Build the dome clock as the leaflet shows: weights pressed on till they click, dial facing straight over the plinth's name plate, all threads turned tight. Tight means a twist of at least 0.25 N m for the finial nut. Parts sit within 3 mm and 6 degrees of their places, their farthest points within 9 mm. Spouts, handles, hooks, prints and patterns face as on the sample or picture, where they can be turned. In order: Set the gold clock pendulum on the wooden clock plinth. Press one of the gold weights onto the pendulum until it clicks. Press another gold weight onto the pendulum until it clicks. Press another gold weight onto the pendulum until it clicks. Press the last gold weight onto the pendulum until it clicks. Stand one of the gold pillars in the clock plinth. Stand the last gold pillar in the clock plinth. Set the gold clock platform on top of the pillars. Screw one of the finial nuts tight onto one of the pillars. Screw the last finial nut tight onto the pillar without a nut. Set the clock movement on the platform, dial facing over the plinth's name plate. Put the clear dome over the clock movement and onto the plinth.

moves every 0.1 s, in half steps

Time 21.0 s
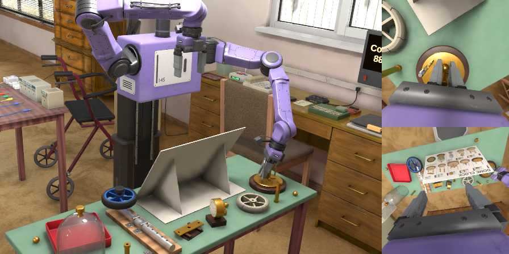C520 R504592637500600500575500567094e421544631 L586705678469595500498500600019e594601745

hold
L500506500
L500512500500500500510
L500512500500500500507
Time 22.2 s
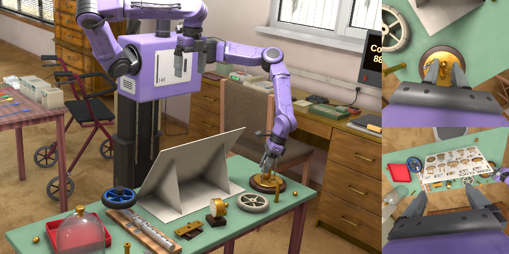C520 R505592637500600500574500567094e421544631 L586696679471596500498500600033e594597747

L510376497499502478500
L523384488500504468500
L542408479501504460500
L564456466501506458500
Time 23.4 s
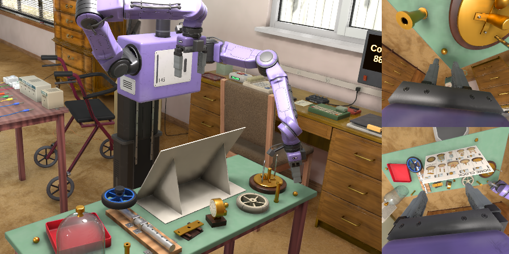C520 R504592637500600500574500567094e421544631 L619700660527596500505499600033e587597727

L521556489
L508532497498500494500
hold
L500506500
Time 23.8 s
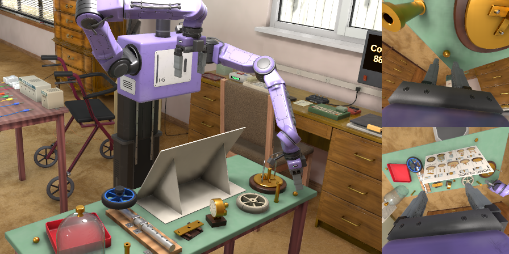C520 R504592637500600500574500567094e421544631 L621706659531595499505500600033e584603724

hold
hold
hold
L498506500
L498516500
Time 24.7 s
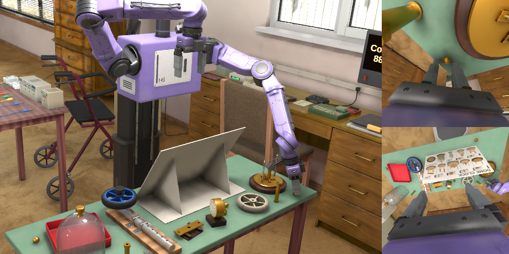C520 R504592637500600500574500567094e421544631 L620712659531595499505499600033e582608722

L498518500498502500500
hold
L500502500
hold
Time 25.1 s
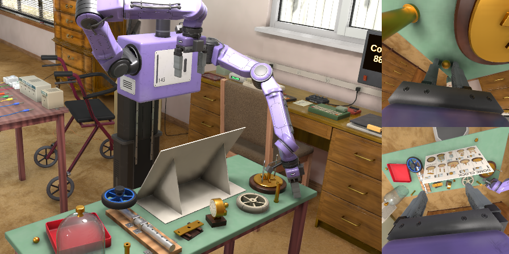C520 R504592637500600500574500567094e421544631 L620715659531595498506500600033e582610722

hold
L500500500500500500467
hold
hold
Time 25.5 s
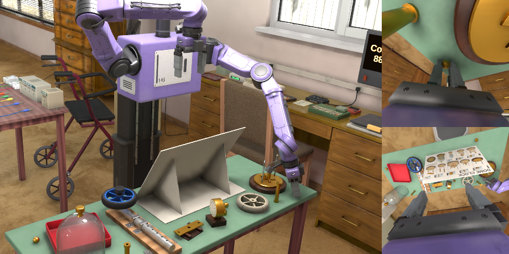C520 R504592637500600500574500567094e421544631 L620715659531595498506500600019e582610722

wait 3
L500488500
L498474502500498500500
L489450513500496500500
L474432528500494500500
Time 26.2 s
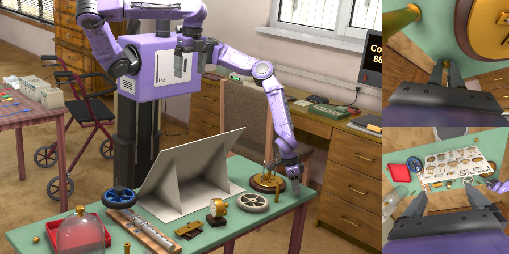C520 R504592637500600500574500567094e421544631 L619711660531595498505500600019e583606724

L455424549500494500500
L437424566502492502500
L427428577502492502500
L425436577502492500500
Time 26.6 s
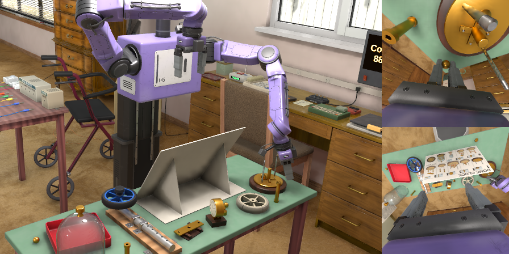C520 R504592637500600500574500567094e421544631 L611698669531595499502501600019e589590732

L435470566502492500500
L450508551502492500500
L472534530
L487538513
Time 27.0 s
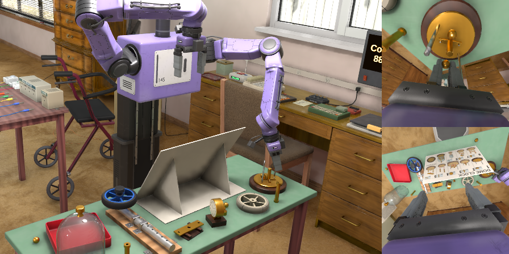C520 R504592637500600500574500567094e421544631 L601697678531595501497500600019e591585737

L496526504
hold
hold
hold
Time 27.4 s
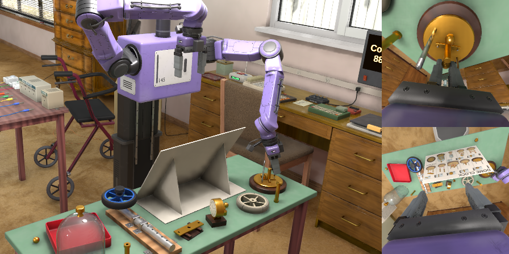C520 R504592637500600500574500567094e421544631 L601700679531595501497500600019e591587736

L500500500
hold
L500506500
L500512498
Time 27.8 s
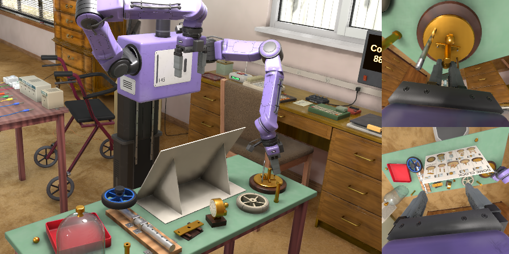C520 R504592637500600500574500567094e421544631 L601701679531595501497500600019e591587736

L498520498498500500500
L498522498
L500522500
L502520500
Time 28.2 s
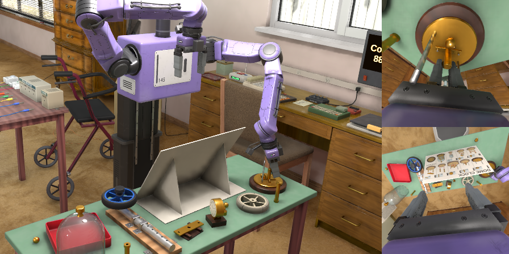C520 R504592637500600500574500567094e421544631 L601704678531595500497501600019e590590735

L500522500
L500524500
L500526500
L500528500
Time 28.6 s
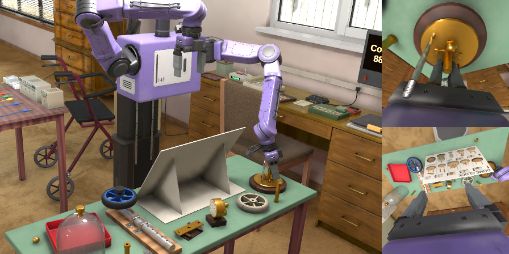C520 R504592637500600500574500567094e421544631 L601706679532595500497501600019e590592734

L500532500
hold
L500524500
L500514500
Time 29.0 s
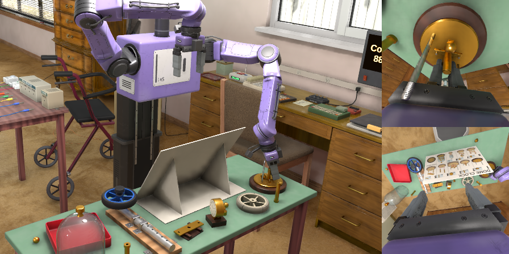C520 R504592638500600500574500567094e421544631 L601706679532595500497501600019e590592733

L500504500
L500492500
L500486500
hold
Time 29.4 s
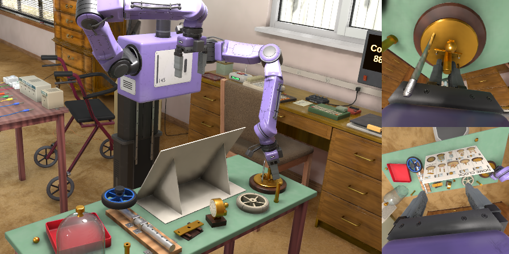C520 R505592637500600500574500567094e421544631 L601706678531595500497500600019e590591734

hold
hold
hold
hold
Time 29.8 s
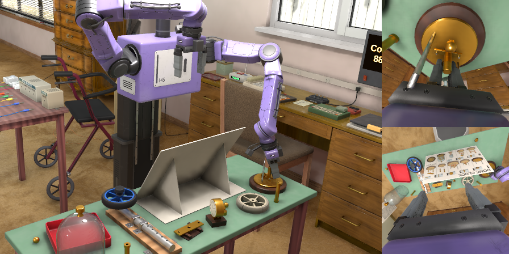C520 R504592637500600500575500567094e421544631 L601705678531595500497501600019e590590734

L500502500
L500506500
L500510500
L500510500500500500510
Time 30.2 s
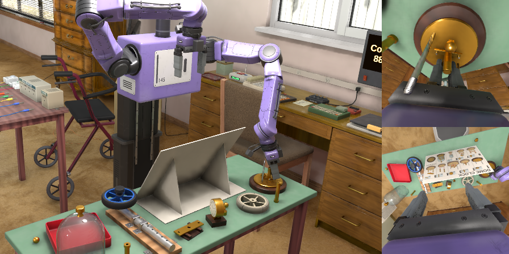C520 R504592637500600500574500567094e421544631 L601706679531595500497501600019e590591734

L500506500500500500507
hold
hold
hold
L500490500
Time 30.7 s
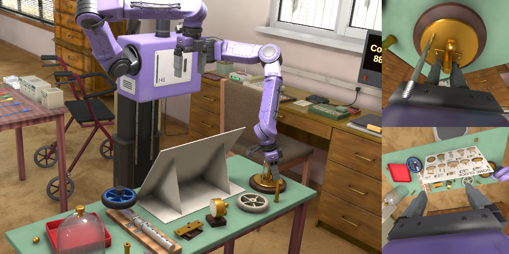C520 R504592637500600500574500567094e421544631 L601706679531595500497501600026e590592734

L500474500
L500446500
L500420500
L500396500
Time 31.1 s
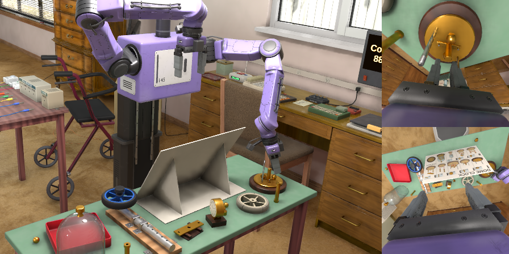C520 R504592637500600500574500567094e421544631 L601697678531595500497501600026e591586736

L500382500
L500374500
L500372502
L500378502
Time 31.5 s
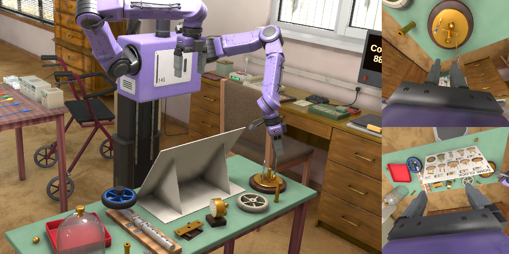C520 R504592637500600500574500567094e421544631 L601676678531595500497501600026e590573743

L498390500
L500416500
L500442500
L500470500
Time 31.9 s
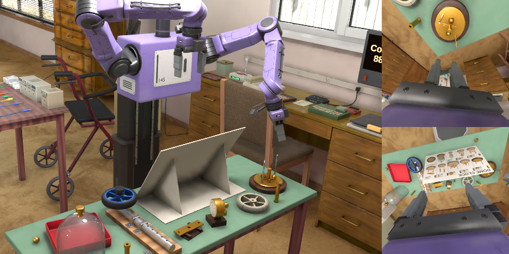C520 R504592637500600500574500567094e421544631 L601662679531595500497501600026e588565749

hold
hold
hold
B500500499
B502500493
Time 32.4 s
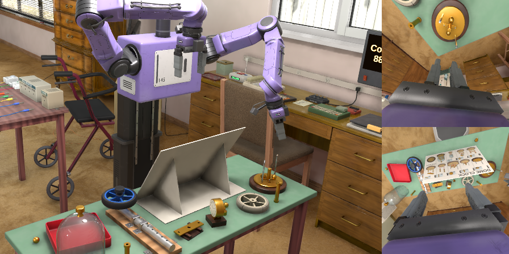C520 R504592637500600500575500567094e421544631 L601661678531595500497501600026e588564749

B507500482
B512500468
R500502494 L500502494 B516499455
R499502492 B519499444
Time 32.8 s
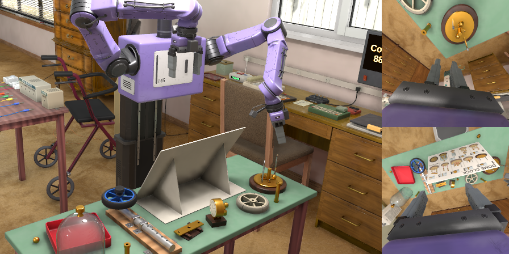C520 R499592631500600500580500560094e415544632 L598661664531595497506501600026e592564735

B523499436
L496498498500502500500 B525498430
B526498425
R498500500 B527498424
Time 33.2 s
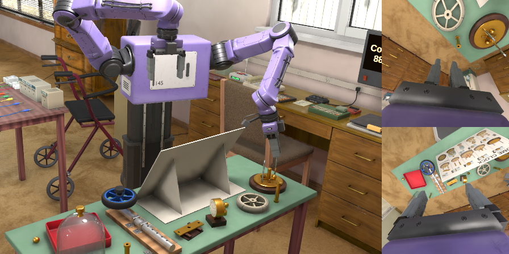C520 R482592618500600500591500542094e400544636 L587661629530595491527501596026e595564701

B527498426
B526498428
B524498433
B521499441
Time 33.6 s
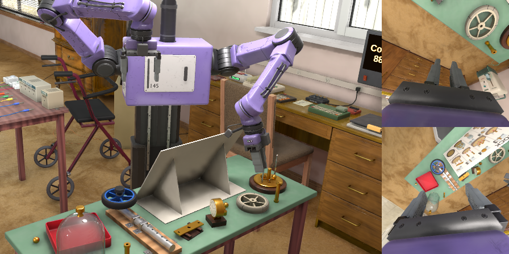C520 R463592608500600500598500522094e387544644 L567661597527595485547501588026e591564665

B517499452
B513499463
R504498504 L504500504 B509499475
B504499488
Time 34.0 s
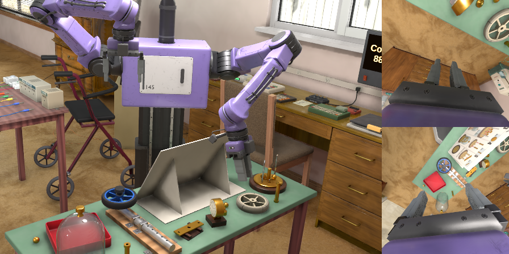C520 R451592604500600500599500510094e380544649 L554661581525595482557500582026e586564646

R504500502 L506500504
L504498504
L502498502500498500500
R500500500
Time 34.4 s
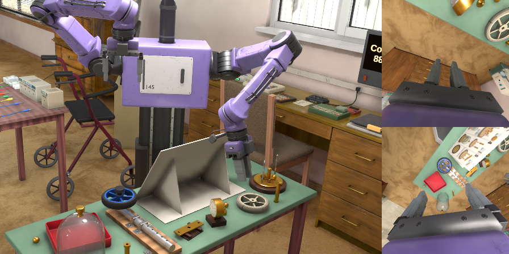C520 R452592605500600500600500510094e380544649 L554661581525595482557501582026e586564646

hold
hold
hold
hold
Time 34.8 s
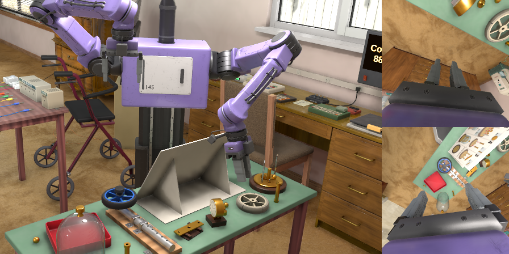C520 R451592604500600500600500510094e380544649 L554661581525595482557500582026e585564645

hold
hold
hold
R494510496500502500460 B500500500
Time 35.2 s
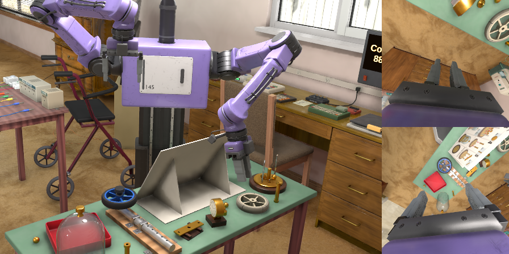C520 R451592605500600500600500510094e380544649 L554661581525595482557500582026e585564645

R489522491498506500460
R475546480496514500460
R462568469494520500478
R451588459494526500500
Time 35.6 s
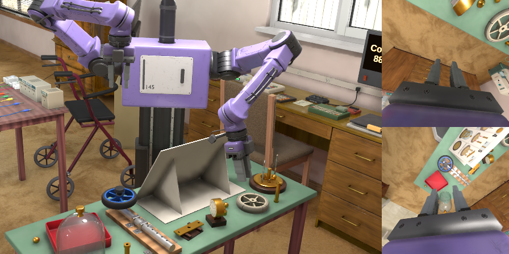C520 R448598602500600498600500503033e378547649 L554661581525595482557501582026e585564645

R443600454492530499500
R439606452492532501500
R439608452490534501500
R439608452490534501500
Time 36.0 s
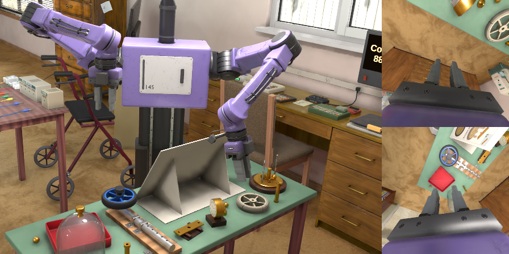C520 R438616594499600494599500485033e371554647 L554661581525595482557500582026e585564645

R439608452490534501500
R439608452492532503500
R439608452492532503500
R437608450492534503500
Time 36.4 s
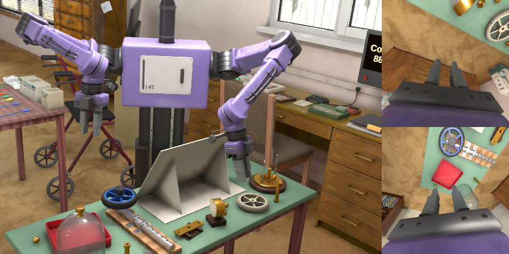C520 R428634585496599490594500466033e368562645 L554661581525595482557501582026e585564645

R437608450490534503500
R437608452490534505500
R437608452492532505500
R437608452492532505500
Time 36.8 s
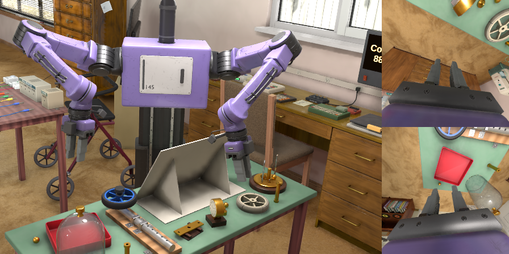C520 R417653577491599486585500448033e367569641 L554661581525595482557501582026e585564645

R437608450492532505500
R437608450492534505500
R437608450492534505500
R437608452491534507500
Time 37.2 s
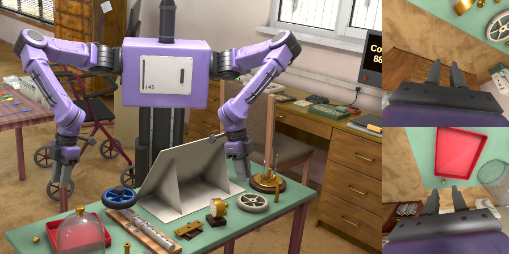C520 R407672569485598485574500432033e369576634 L554661581525595482557501582026e585564645

R435606452491532507500
R437606452493532508500
R439606452493532508500
R449604458493532508500
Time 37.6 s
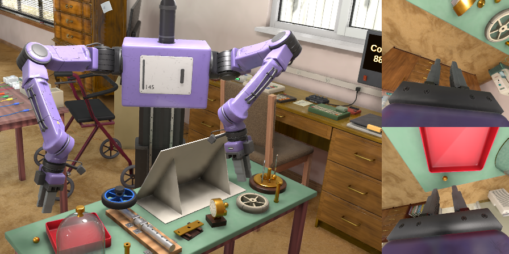C520 R396690561478596485559501419033e375586627 L554661581525595482557501582026e585564645

R458596467494528506500
R475576480496520504500
R489554489496512502500
R498528496
